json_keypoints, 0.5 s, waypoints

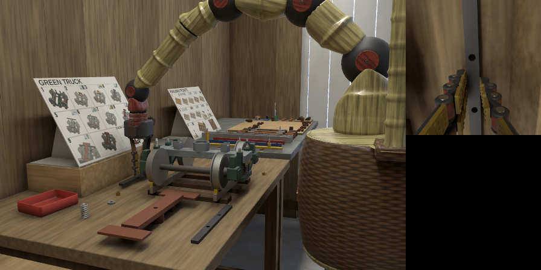R 749 -27 31, -1 0 -100, 100 0 -1, 17. Base. Camera 62 1103 364, 37 -92 -16, -93 -37 -1
{"arm": {"points": [749.3, -26.7, 151.0, 730.1, -26.6, 31.1, 767.4, -26.7, 30.9]}, "base": [0.0, 0.0, 0.000]}

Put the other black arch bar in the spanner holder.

{"arm": {"points": [747.5, -26.7, 140.2, 721.2, -26.6, 20.2, 773.6, -26.8, 20.2]}, "base": [0.0, -0.1, 0.000]}
